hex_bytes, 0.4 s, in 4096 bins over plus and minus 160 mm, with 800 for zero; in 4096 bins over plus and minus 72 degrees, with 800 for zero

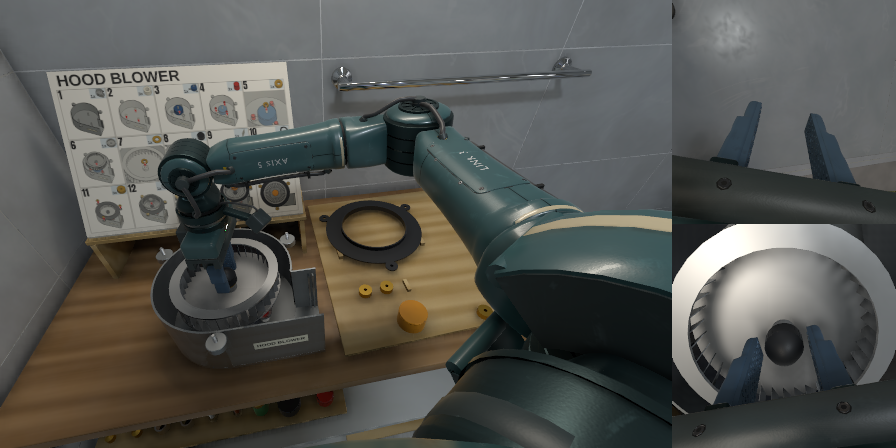R -191 405 347, 0 100 -2, 5 -2 -100, 41. L -179 916 -458, 34 90 -27, 2 -29 -96, 41. Base. Head -40 40. Camera 1312, 0 64 77, 100 0 0

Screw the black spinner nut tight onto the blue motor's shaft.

80080180080B8062CDA01800800800800800800A09800800800800800
